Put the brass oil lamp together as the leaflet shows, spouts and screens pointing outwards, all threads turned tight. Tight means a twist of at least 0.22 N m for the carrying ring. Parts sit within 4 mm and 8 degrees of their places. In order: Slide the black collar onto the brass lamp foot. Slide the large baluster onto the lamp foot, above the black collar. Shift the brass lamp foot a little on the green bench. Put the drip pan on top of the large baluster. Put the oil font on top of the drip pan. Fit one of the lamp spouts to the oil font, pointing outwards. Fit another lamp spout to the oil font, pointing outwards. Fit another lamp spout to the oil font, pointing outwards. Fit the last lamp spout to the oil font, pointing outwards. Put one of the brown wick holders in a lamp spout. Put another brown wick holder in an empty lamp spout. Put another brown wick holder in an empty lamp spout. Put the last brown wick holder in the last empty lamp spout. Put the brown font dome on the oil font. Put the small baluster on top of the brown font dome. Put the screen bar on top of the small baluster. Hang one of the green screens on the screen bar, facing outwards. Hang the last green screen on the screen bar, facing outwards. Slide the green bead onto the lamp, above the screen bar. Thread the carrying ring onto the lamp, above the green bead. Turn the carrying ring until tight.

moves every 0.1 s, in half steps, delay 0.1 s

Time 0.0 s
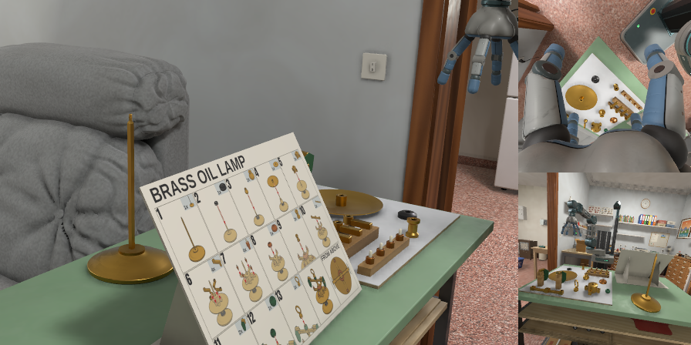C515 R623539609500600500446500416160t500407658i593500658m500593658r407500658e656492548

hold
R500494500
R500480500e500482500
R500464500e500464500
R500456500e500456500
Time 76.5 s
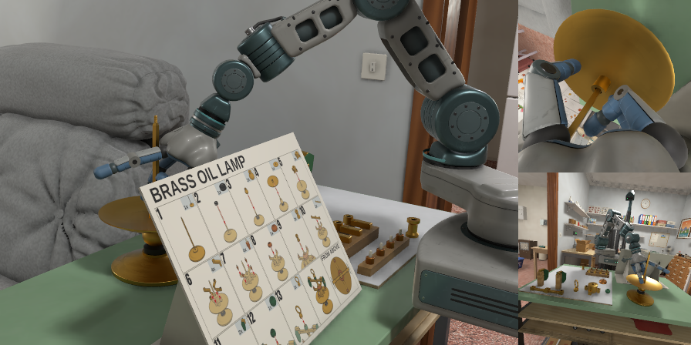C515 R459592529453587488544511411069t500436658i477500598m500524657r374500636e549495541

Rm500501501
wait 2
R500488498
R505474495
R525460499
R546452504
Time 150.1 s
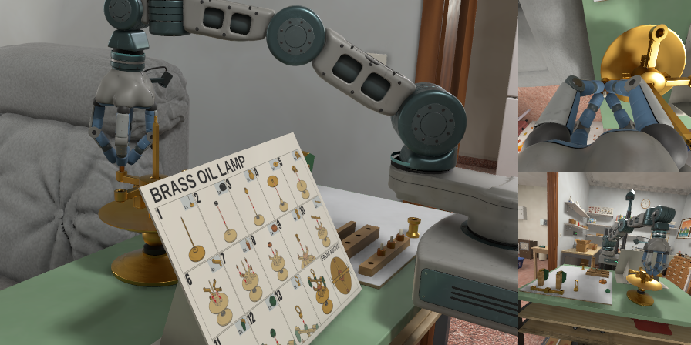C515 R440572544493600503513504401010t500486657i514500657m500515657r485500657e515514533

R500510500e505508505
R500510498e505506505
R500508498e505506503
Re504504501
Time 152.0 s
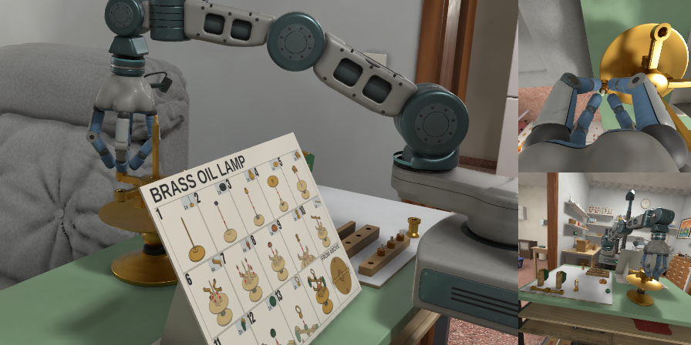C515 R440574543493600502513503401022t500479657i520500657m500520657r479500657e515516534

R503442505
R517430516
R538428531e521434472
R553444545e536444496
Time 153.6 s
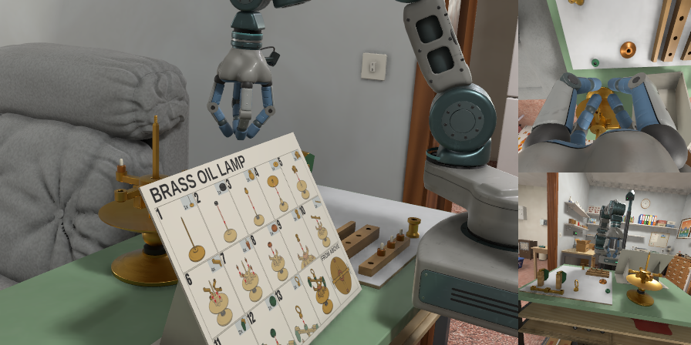C515 R495564570496600501517502401022t500479657i521500657m500521657r479500657e564487550

R597540497499498496500
R596542491
R596542485498496498500
R595542479498496498500
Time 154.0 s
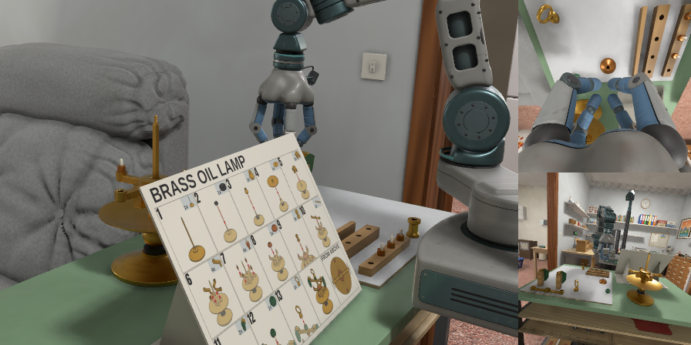C515 R516573569497600501518502402022t500479657i521500657m500521657r479500657e581483549

R592544474498498498500
R589544469498498498500
R588544463498498498500
R586544456498498498500
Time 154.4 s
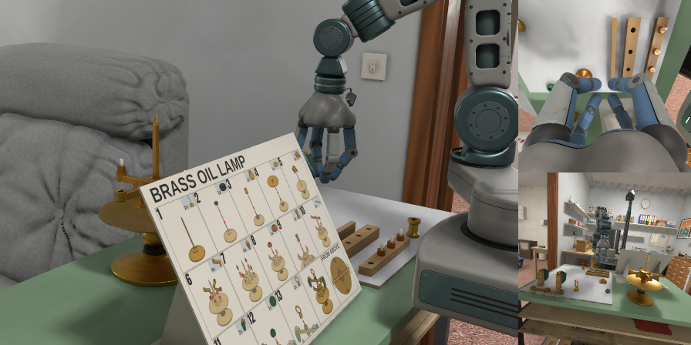C515 R536583563498600501521501402022t500479657i521500657m500521657r479500657e596481547

R581544453498498498500
R577542450498498498500
R571540450
R560536454e531504491
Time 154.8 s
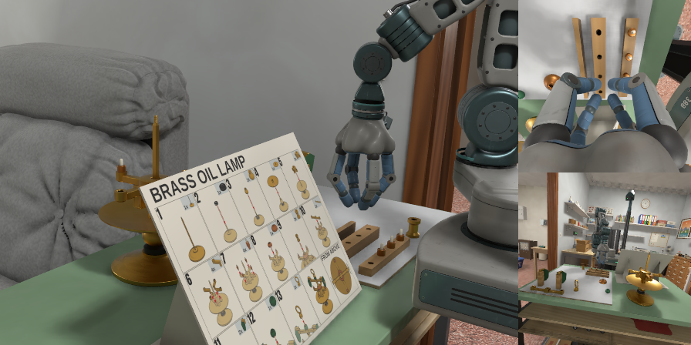C515 R553592553499600500522501402022t500479657i521500657m500521657r479500657e607481545

R543530463498500498500e518504486
R532526468e507506485
R513518480e504504493
Re501502496
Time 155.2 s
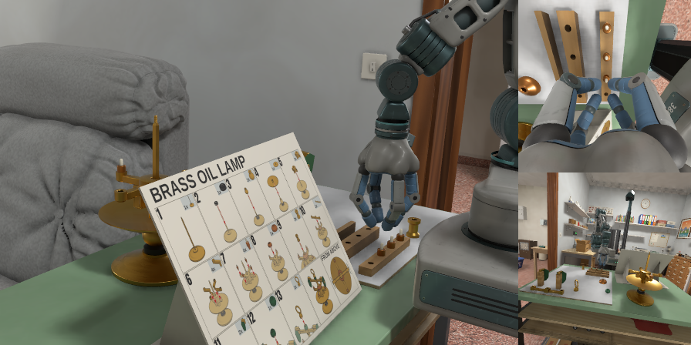C515 R562598546500600500522500403022t500479657i521500657m500521657r479500657e612481543

R502500500
hold
hold
R500500500
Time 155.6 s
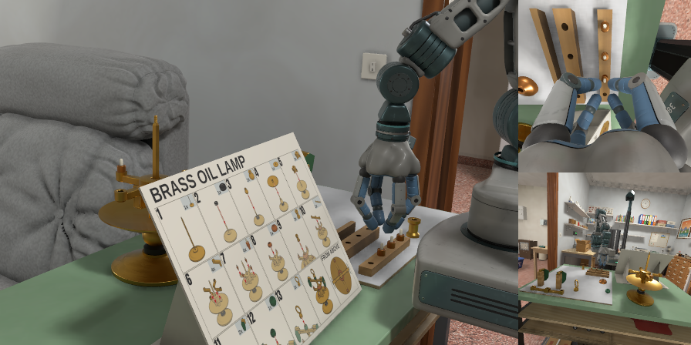C515 R562599545500600500522500402022t500479657i521500657m500521657r479500657e612482542

R500502500r501500500
R500512500t500503499i495500498m500496498r505500498
R500526500t500499500i500500501m500501500r501500500
R500542498t500502499i496500498m500497499r504500498e469514493
R500552498t500499501i502500501m500501501r499500501e461520491
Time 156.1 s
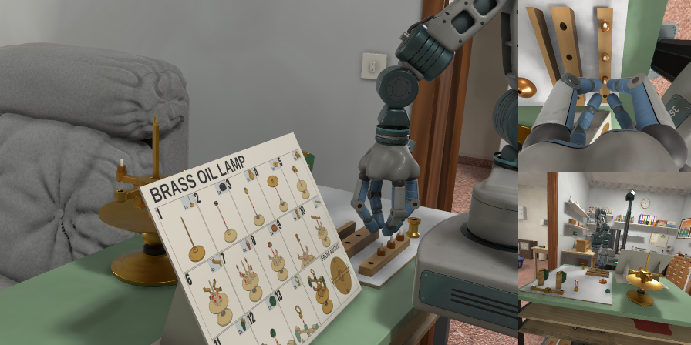C515 R562602545500600500522500402020t500480657i519500657m500519656r481500656e609482542

R502544498
R500530502i502500501r498500501
R500516502
hold
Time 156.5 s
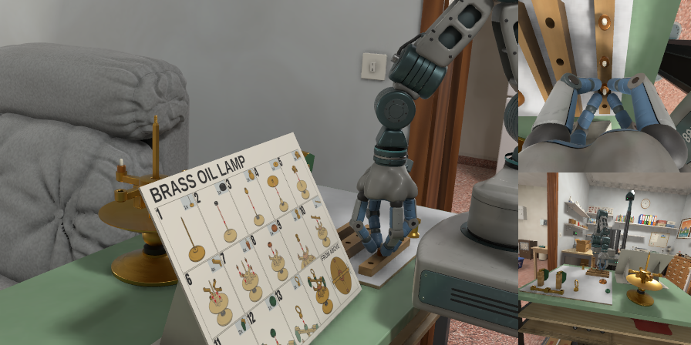C515 R562611545501600500522499403021t500479658i520500657m500520657r480500657e602486542

hold
hold
Rt500506499i495500500m500496500r504500500
Rt500506499
Rt500505500i495500500m500496500r505500500
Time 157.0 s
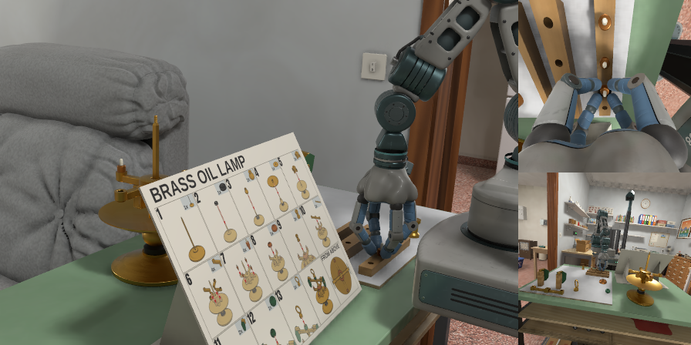C515 R562611545500600500522500402019t500481658i519500657m500519657r481500657e601486542

Rt500504500i495500500m500496500r505500500
Rt500499500i499500500m500499500r501500500
Rt500503498i494500497m500495497r505500497
Rt500506496i489500494m500490494r510500494
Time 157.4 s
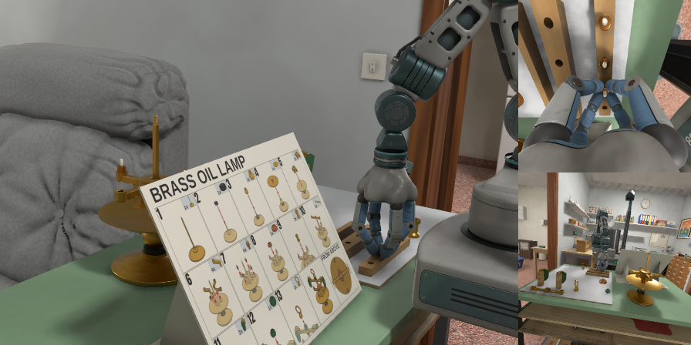C515 R562611545500600500522500402013t500484658i516500658m500517658r484500658e601486542

Rt500509496i486500492m500487493r513500493
R500494500t500508496
R500486500
R500474500
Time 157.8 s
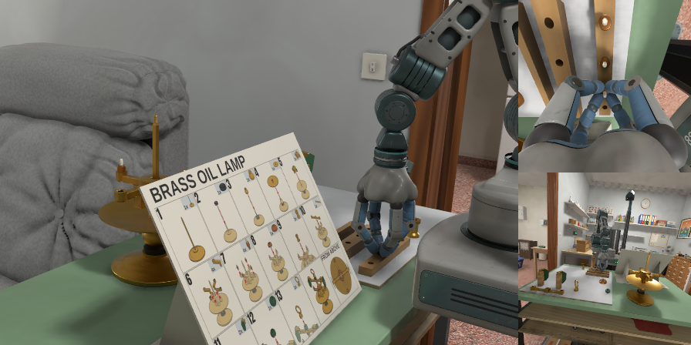C515 R562611545500600500522500402010t500486657i514500657m500515657r485500657e602486542

R500464500
R495448505
R485432511500498500500
R471420520
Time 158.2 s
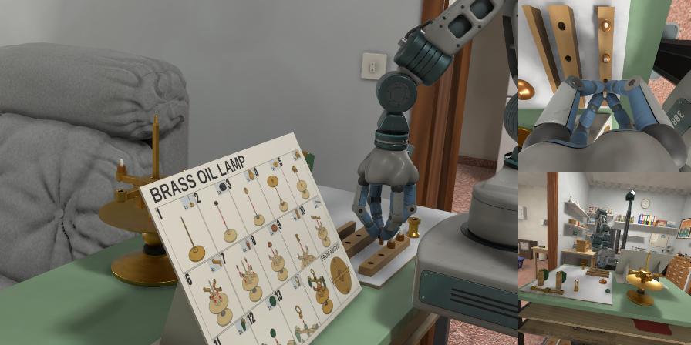C515 R562601546500600500522500403010t500486656i514500657m500515657r485500657e609483541

R457414527500496500500
R443416534500494498500
R432422538500494498500
R424428536500492498500
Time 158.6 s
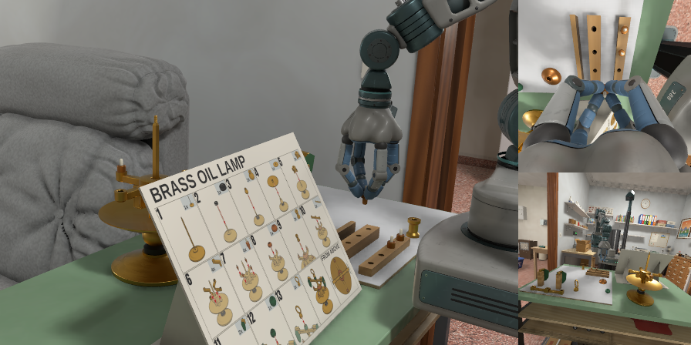C515 R552583552500600500526500403010t500486656i514500657m500515657r485500657e614482542

R417434532500492500500
R410442527500492500500
R403448521502492498500
R399454512502492500500
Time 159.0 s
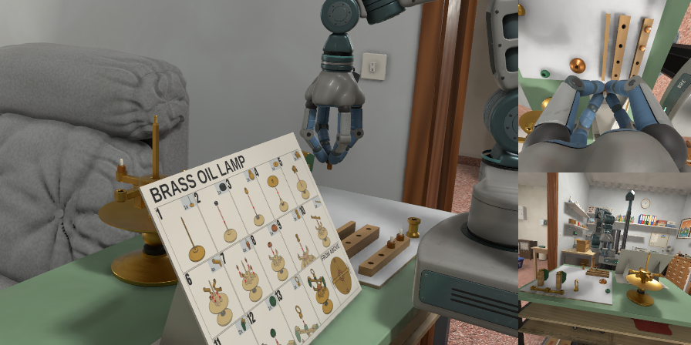C515 R534569558500600500531500405010t500486656i514500657m500515657r485500657e603482546

R395462501500492500500
R394470488500492500500e408522508
R393478476502492500500e403530501
R396484460502492500500e408524491
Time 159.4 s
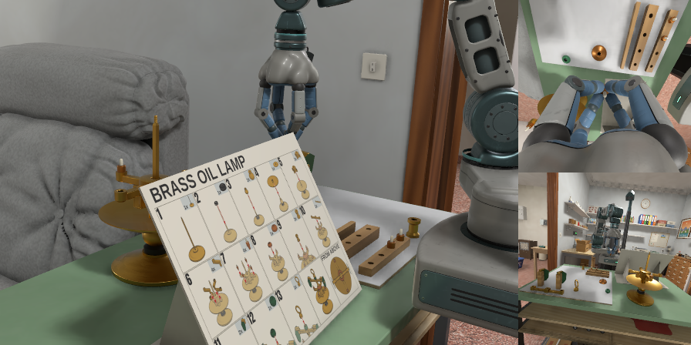C515 R511561557501600500537500407010t500486656i514500657m500515657r485500657e585486548

R401492447500492502500e410522488
R406500436500492502500
R416506428502492500500
R426512420502494500500
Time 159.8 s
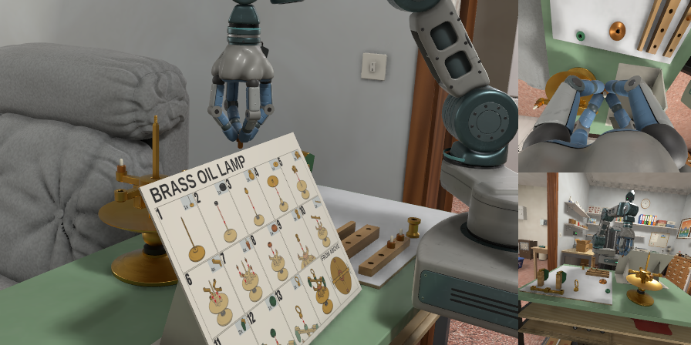C515 R491560545501600500542500409010t500486656i514500657m500515657r485500657e565491546

R434520413500494502500
R447522418500496502500
R459522427
R471522440500498502500
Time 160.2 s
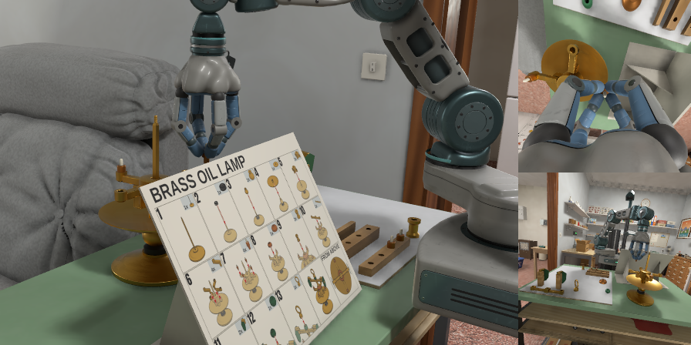C515 R477564526501600501545500411010t500486656i514500657m500515657r485500657e548496536

R481520459
R491514477
R498508491
R500502498
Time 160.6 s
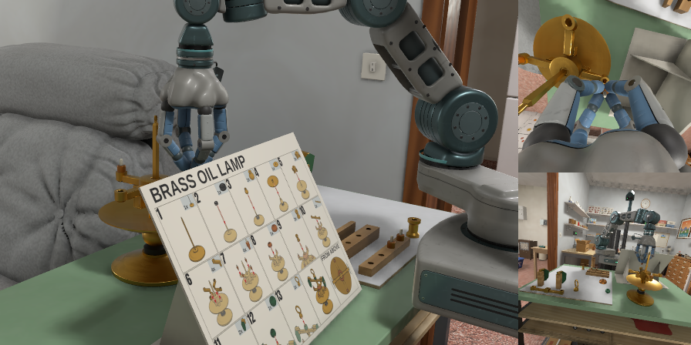C515 R475567520500600500546500411010t500486656i514500657m500515657r485500657e545497533

hold
hold
R500502500
R500506500
R500510502
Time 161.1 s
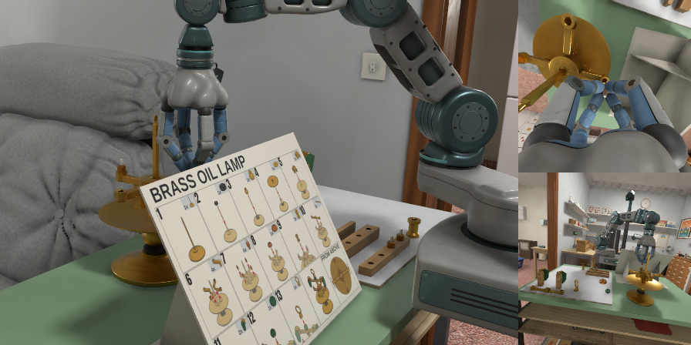C515 R475568520500600500546500411010t500486656i514500657m500515657r485500657e545497533

R500512502
R500512500
R500510500e498512502
R500510500e498512502
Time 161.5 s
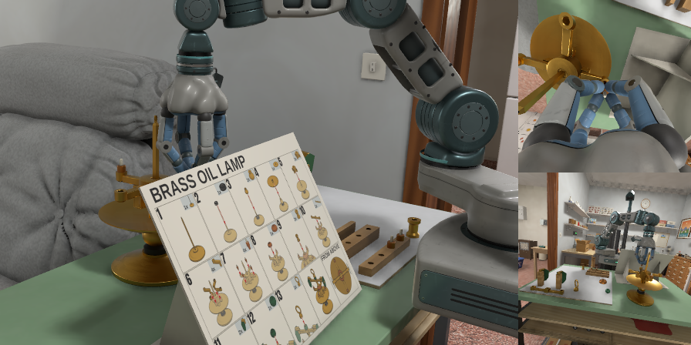C515 R474570520500600500546500411010t500486656i514500657m500515657r485500657e545498533

R500512502e498502500
R500512500e498500500
R500512500
R502510502
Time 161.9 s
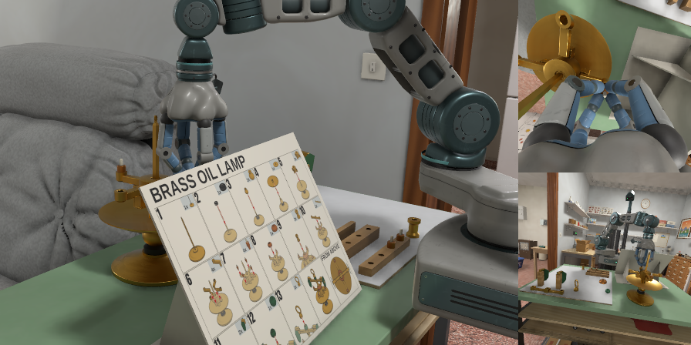C515 R474573520500600500546500411010t500486656i514500657m500515657r485500657e545499533

R500512502
R498508500
hold
hold
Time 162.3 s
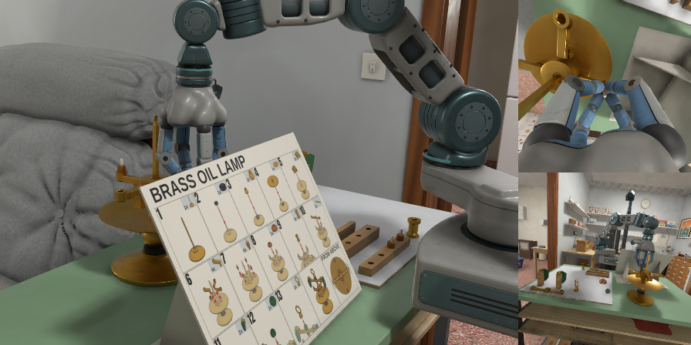C515 R474575520500600500546500411010t500486656i514500657m500515657r485500657e545500533

Rt500506497m500489494
Rt500503499i494500497m500495498r506500497
Rt500499500i501500500m500501500r499500500
Rt500498500i502500500m500502500r497500500
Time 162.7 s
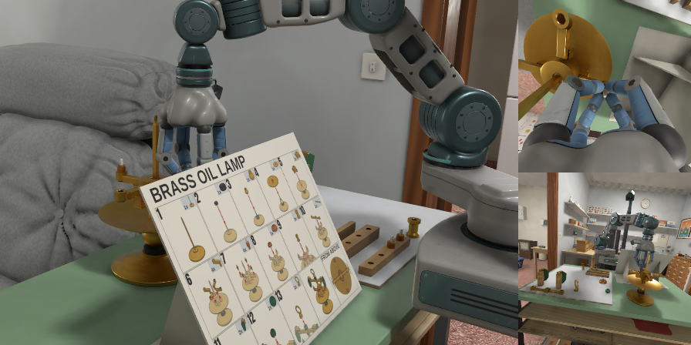C515 R474575520500600500546500411012t500485657i515500657m500516657r484500657e545500533

Rt500496500i504500500m500504500r496500500
hold
Ri503500500
Rt500498500i503500500r498500500
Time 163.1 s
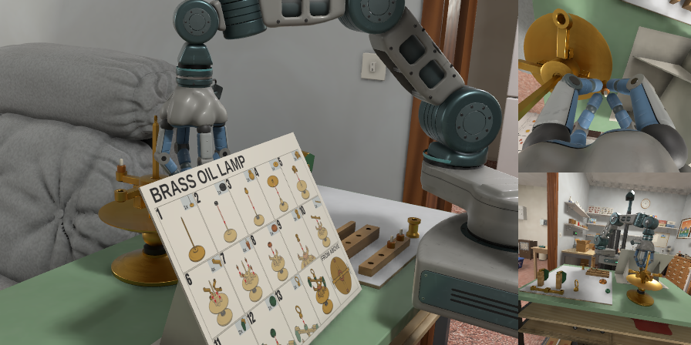C515 R474575520500600500546500411019t500481657i519500657m500520657r481500657e545500533

Rt500498500m500501500
R500494500
R500480500
R504460501
R507440504
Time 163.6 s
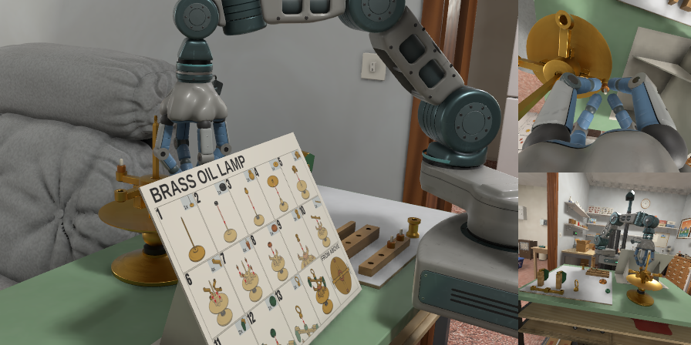C515 R475570520500600500546500411022t500479657i521500657m500521657r479500657e545499533

R521426509
R542418516500502498500
R561420522
R574428525500504500500
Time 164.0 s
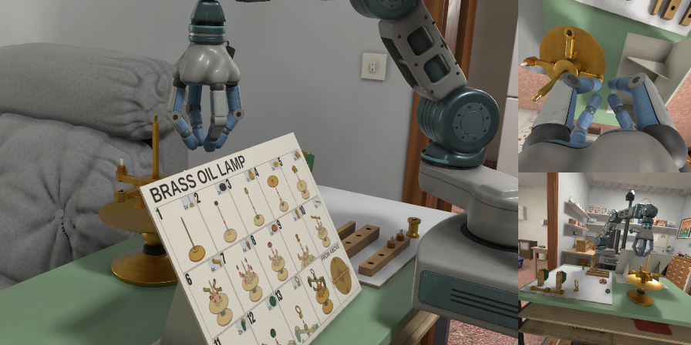C515 R481556522500600500545500411022t500479657i521500657m500521657r479500657e550494535

R583440531500506500500
R591452533500506498500
R594464536500506498500
R598476537500508498500
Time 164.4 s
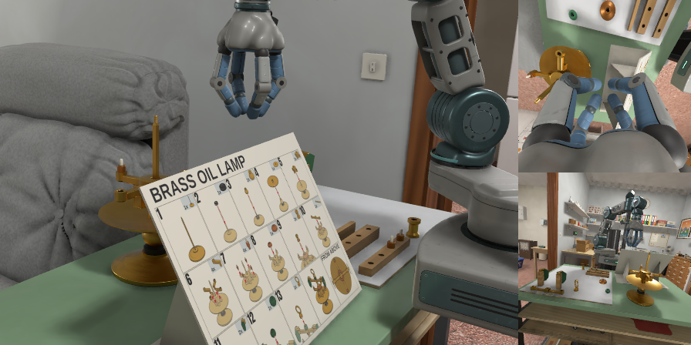C515 R499544529499600500542500409022t500479657i521500657m500521657r479500657e568486539

R600488537500508498500
R600500537500506498500
R600512537500506498500
R598524537500506498500
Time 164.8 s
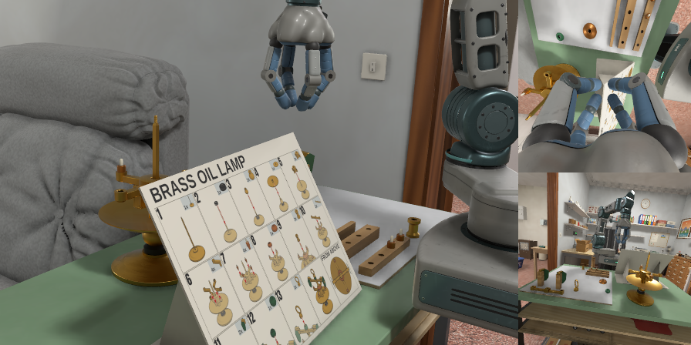C515 R520542537499600500537501407022t500479657i521500657m500521657r479500657e590482543

R595534534500508498500
R591544533500508498500
R587554532498506498500
R581562531498506498500
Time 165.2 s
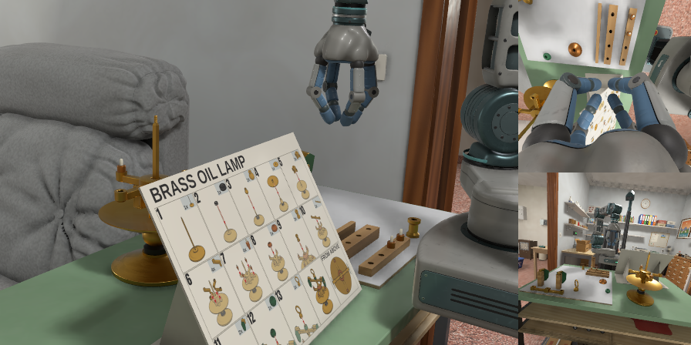C515 R540550545500600501532501405022t500479657i521500657m500521657r479500657e610481545

R576568527500506500500
R570574526500506500500e552500481
R564580525500508500500e535498479
R559586522500508500500
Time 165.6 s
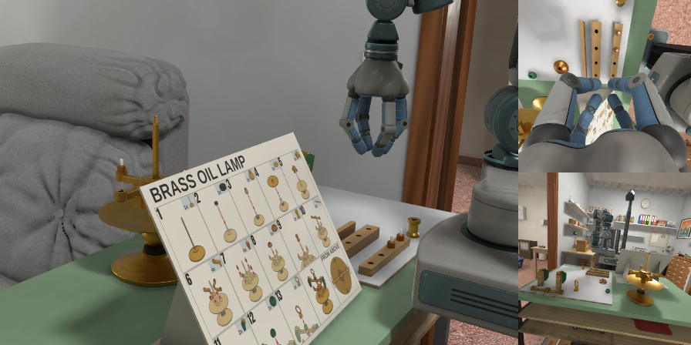C515 R556566551500600500527500404022t500479657i521500657m500521657r479500657e624481542

R549592519500506500500
R542594516500504500500
R532586511e474500496
R521576509502502500500e466504496
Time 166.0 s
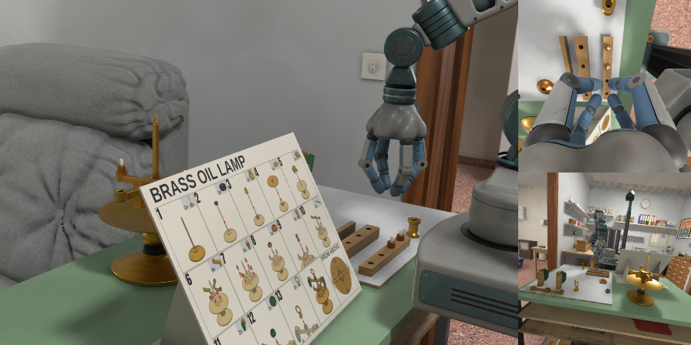C515 R567586555500600500523499403022t500479657i521500657m500521657r479500657e625481540

R512560503e467508499
R503544503e473508500
R502526502
R502510500
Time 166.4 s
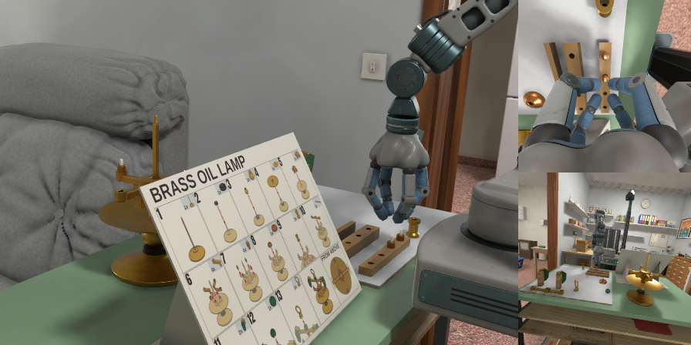C515 R569598556501600500523500403022t500479657i521500657m500521657r479500657e618482540

hold
hold
R500502500i499500500
R500512500t500501500i496500499m500497499r503500499
R500526498t500504498i492500497m500493497r508500497
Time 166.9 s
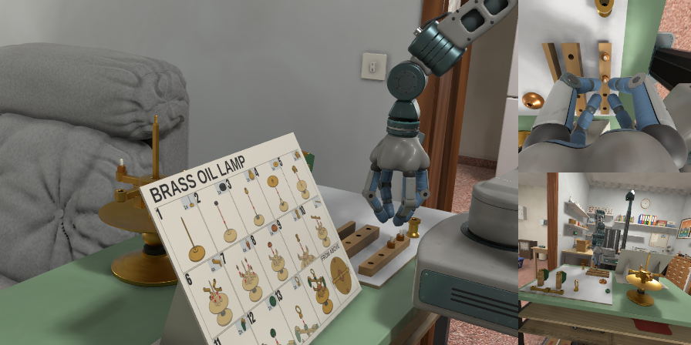C515 R569599556500600501523500403022t500479657i521500657m500521657r479500657e617482540

R500542498t500501499i498500499m500498499r502500499
R500552500t500499501i503500501m500502501r498500501
R500544500m500504502
R500530500e479514503
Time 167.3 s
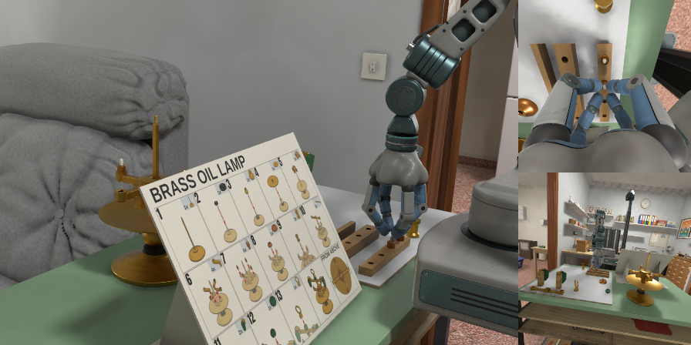C515 R569607556500600500523500403018t500481656i517500656m500518656r482500656e610484543

R500514500
hold
R500500500
hold
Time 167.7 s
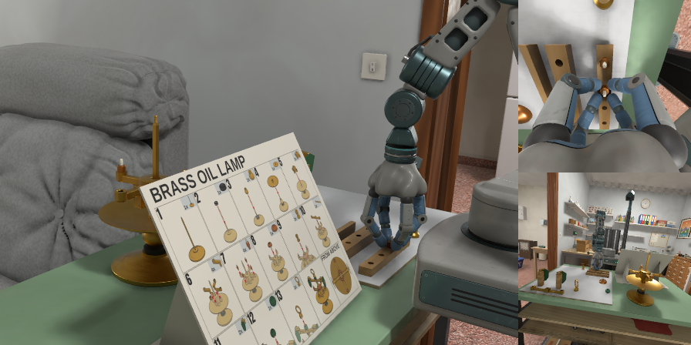C515 R569611556500600500523500403021t500480657i520500657m500520657r480500657e607486543

Rt500505500i496500500m500496500r504500500
hold
Rt500505500i495500500m500496500r504500500
Rt500505500i495500500m500496500r504500500
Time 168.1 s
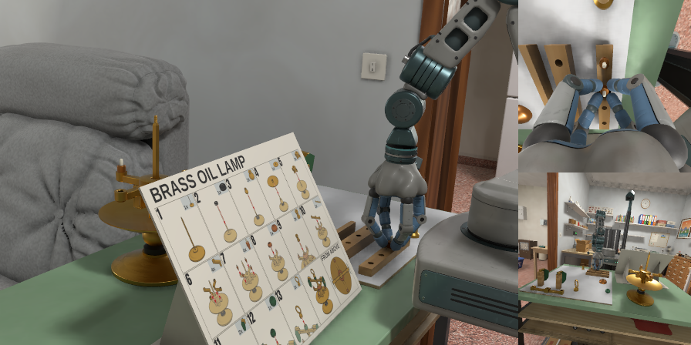C515 R569611556500600501523500403015t500483658i518500657m500518657r483500657e607486543

Rt500501500i495500500m500501500r499500500
Rt500503498i496500498m500496498r504500498
Rt500506496i492500495m500491495r509500495
Ri492500495m500489495r511500495
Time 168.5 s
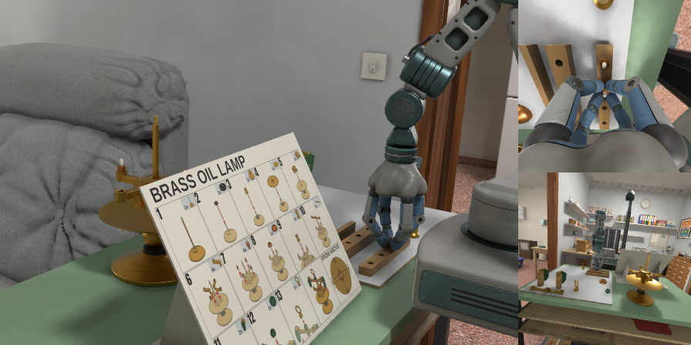C515 R569611556500600501523500403012t500485658i515500658m500517657r484500657e607486543

R500498500m500490495r509500495
R500490500
R500482500t500506497i492500495r509500495
R498470502i491500495
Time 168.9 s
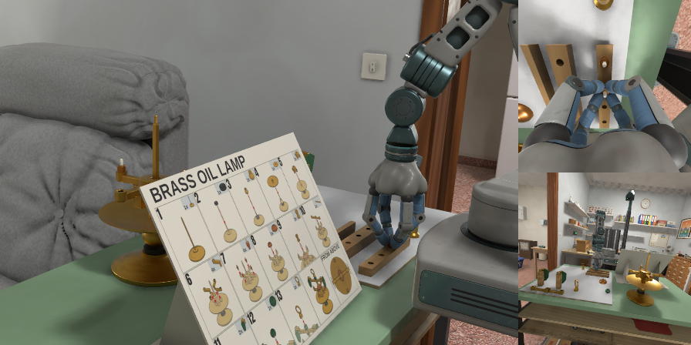C515 R569609556500600501523500403011t500486657i515500657m500516657r485500657e609485543

R493460505500502500500
R477448511500508500500t500507497i490500495m500489495r511500495
R457438517500514500500i489500494m500488494r512500494
R431436525498530500500t500508496i488500494m500487494r513500494
